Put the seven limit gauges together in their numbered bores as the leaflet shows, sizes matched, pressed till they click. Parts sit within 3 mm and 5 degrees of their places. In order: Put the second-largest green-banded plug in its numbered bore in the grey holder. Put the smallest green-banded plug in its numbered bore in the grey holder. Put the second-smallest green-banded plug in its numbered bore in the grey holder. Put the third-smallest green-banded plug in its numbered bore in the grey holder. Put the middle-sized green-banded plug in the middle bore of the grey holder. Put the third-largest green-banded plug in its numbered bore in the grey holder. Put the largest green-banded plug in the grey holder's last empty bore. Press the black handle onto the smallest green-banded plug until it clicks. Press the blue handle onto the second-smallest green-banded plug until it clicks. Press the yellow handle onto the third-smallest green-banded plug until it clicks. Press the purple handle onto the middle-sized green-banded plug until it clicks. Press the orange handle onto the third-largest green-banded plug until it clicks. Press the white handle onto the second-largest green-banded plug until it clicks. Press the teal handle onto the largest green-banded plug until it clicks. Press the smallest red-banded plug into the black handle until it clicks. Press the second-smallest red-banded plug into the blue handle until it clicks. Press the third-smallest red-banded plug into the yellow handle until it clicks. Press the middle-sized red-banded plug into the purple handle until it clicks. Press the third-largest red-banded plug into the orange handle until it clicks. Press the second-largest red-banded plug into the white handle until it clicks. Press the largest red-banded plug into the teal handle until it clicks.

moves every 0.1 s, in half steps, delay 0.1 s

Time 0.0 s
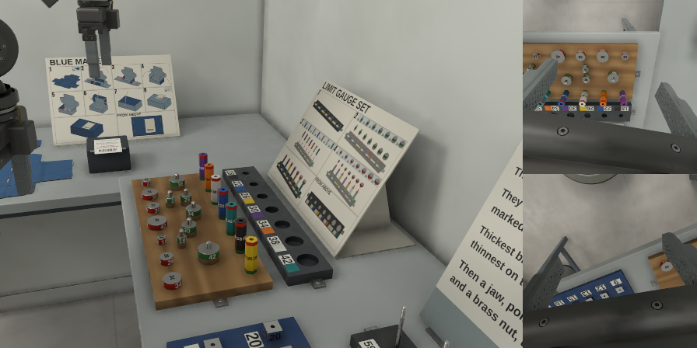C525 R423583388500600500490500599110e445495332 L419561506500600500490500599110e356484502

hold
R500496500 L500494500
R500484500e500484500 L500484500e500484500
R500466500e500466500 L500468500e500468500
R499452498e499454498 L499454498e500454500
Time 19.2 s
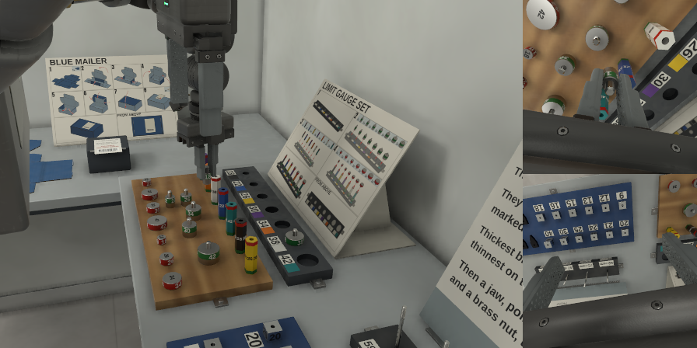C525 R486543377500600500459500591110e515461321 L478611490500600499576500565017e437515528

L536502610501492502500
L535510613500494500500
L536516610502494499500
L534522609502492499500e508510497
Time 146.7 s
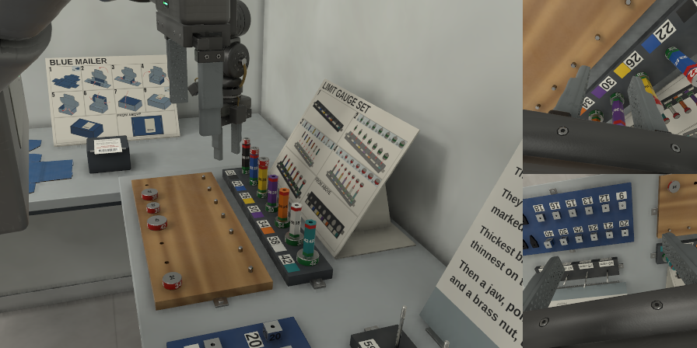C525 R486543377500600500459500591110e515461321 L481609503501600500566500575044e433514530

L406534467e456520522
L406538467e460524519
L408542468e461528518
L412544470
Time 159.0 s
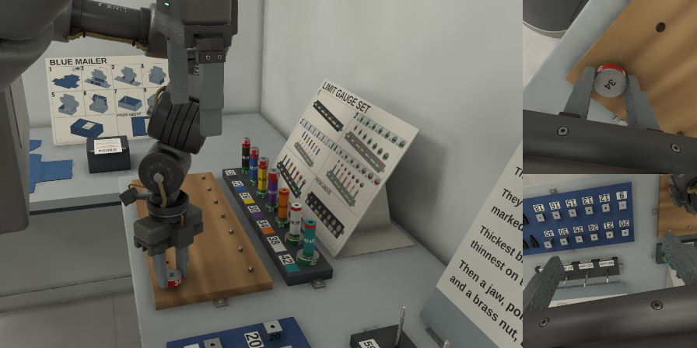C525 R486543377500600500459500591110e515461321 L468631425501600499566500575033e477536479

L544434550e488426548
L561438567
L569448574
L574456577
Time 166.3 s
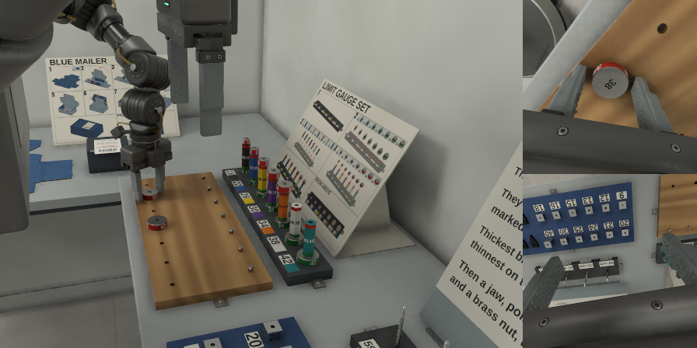C525 R486543377500600500459500591110e515461321 L439636507500600500566500575052e402530540

hold
L500500500500502500460
L500500500500502500460
L500500500500500500460
L499498498500498500460
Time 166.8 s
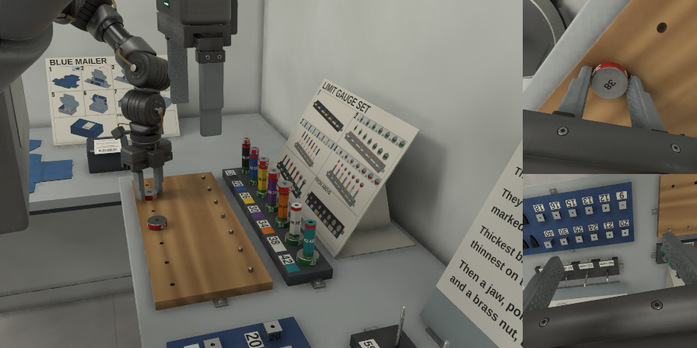C525 R486543377500600500459500591110e515461321 L439636507500600500566500575037e402530540

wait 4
L500500500
hold
hold
L502476499
L506452495
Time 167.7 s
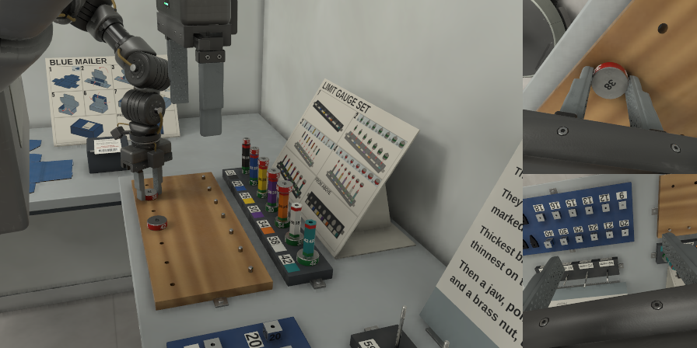C525 R486543377500600500459500591110e515461321 L439636507500600500566500575037e401530540

L531436482
L558438468e568462488
L581444456
L591454451501502502500
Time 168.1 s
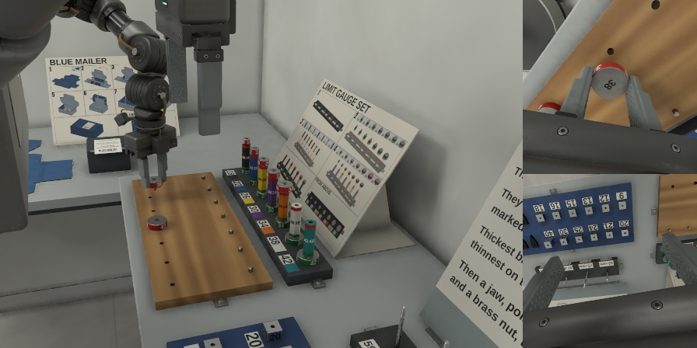C525 R486543377500600500459500591110e515461321 L447624503501600500566500575037e412523539

L594462449
L592466450
L593470447
L594470449
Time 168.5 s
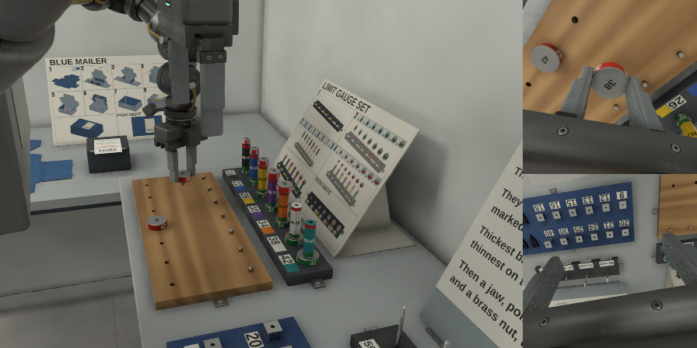C525 R486543377500600500459500591110e515461321 L466616493500600500566500575037e432519531

L596472448e586476448
L596474448
L596478448
L596478448
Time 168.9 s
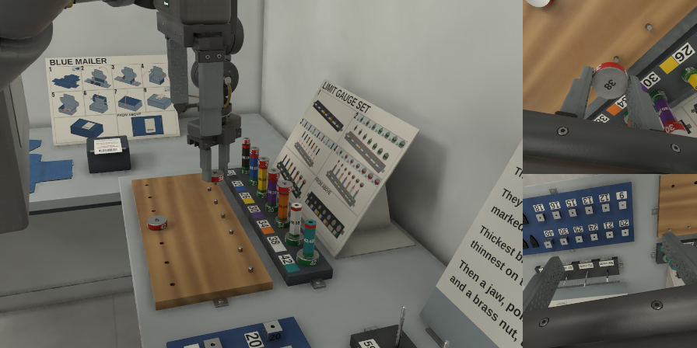C525 R486543377500600500459500591110e515461321 L486611482499600500566500575037e450515519

L594480449
L594482449
L596486448500500497500e566494420
L596488448e562492415
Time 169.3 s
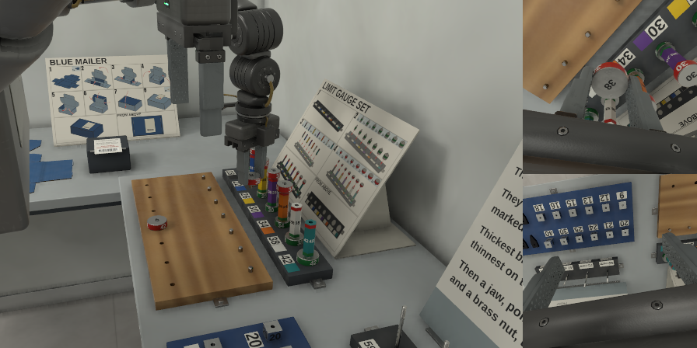C525 R486543377500600500459500591110e515461321 L505607472499600500566501575037e464514504

L583494454
L566500462
L544508475
L525512487
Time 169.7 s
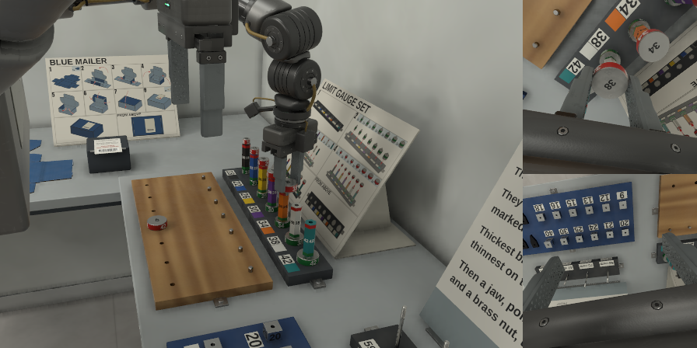C525 R487543376500600500459500591110e515461321 L522607463500600500566500575037e473515490

L509510496
hold
hold
L498498501
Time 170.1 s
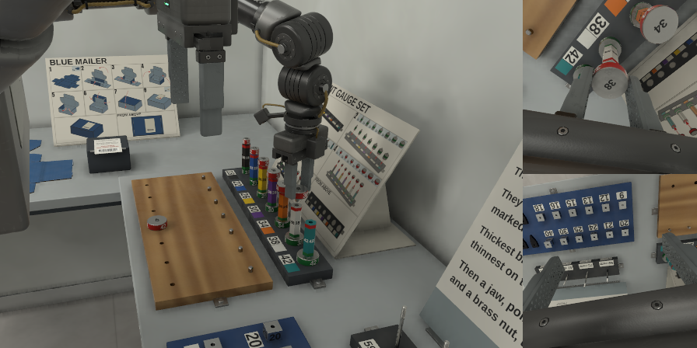C525 R486543377500600500459500591110e515461321 L524608462501600500566500575037e474516489

hold
hold
L500504500
L500508500
L500512500
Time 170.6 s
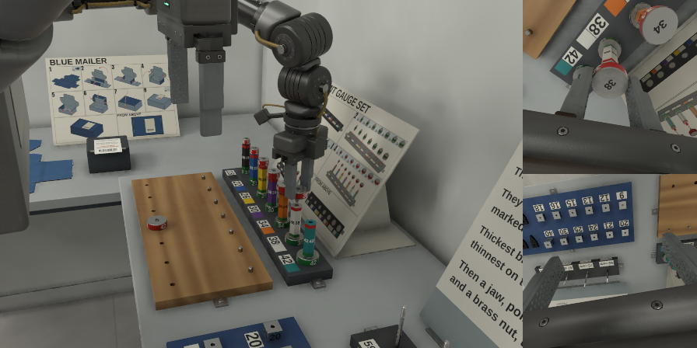C525 R486543377500600500459500591110e515461321 L524609462500600500566500575037e474516489

L500512500
L500514500
L500518500
L500520500
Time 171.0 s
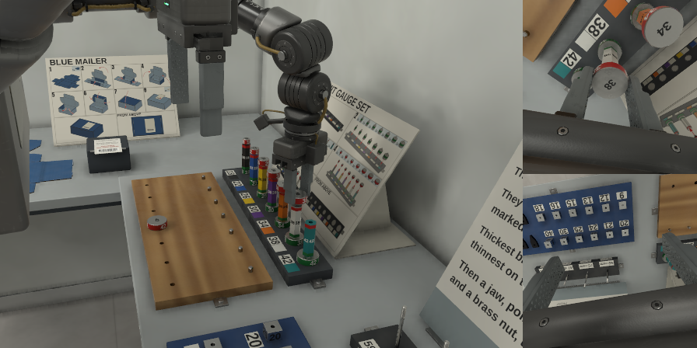C525 R486543376500600500459500591110e515461321 L524612462500600500566500575037e474518488

L500524500
L500524500
L500526500
hold
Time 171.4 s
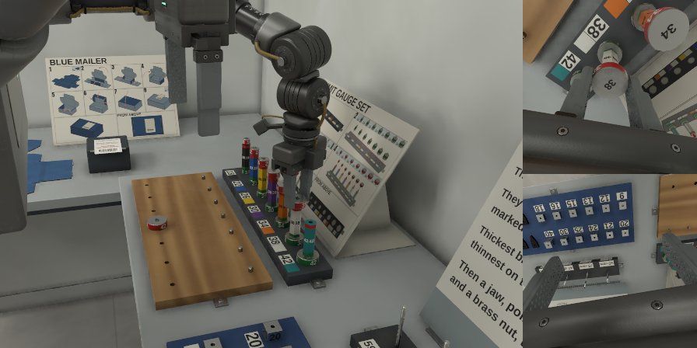C525 R486543376500600500459500591110e515461321 L524614462501600500566499575037e474520488

hold
L500510500
L500502500500500503513
hold
L500500500
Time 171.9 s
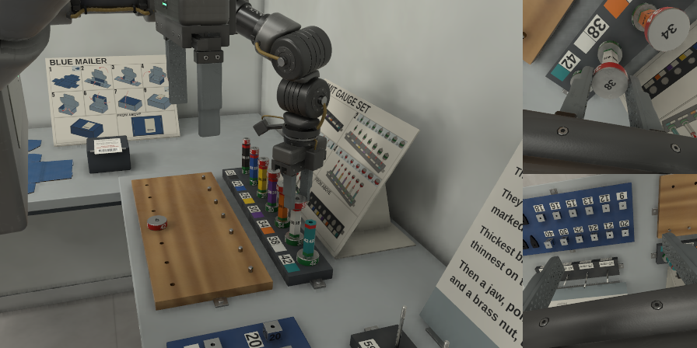C525 R486544377500600500459500591110e515462321 L524614462500600500566500575039e474520488

hold
hold
hold
hold
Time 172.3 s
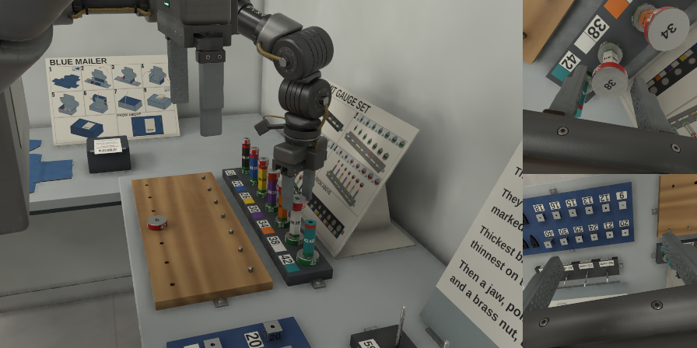C525 R486543376500600500459500591110e515461321 L523614462500600500566500575050e474520488

hold
L496476501
L487452502500500500506
L454442509e473450544
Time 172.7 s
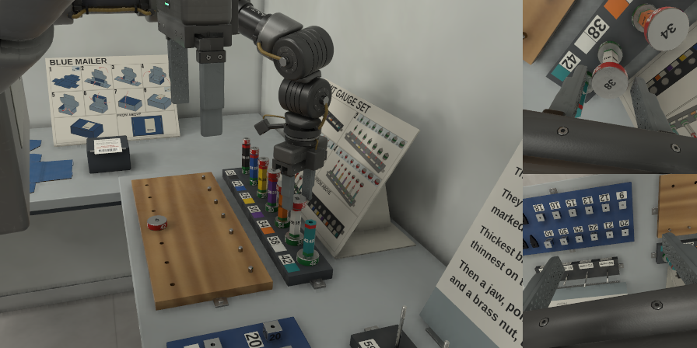C525 R487543377500600500459500591110e515461321 L523611462500600500566500575050e473517489

L419452514e457444566
L394472520e448456575
L384494520e445476574
L381514520e448500568
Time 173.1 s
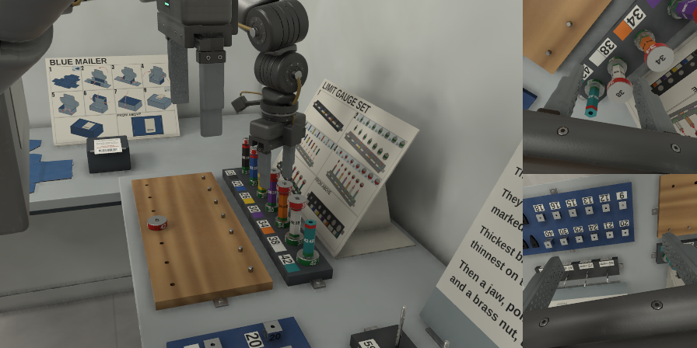C525 R486543376500600500459500591110e515461321 L507603465500600500566500575056e464508503

L385524519e448514565
L385532519e449520559
L388538520e452528553
L390544518e454534549
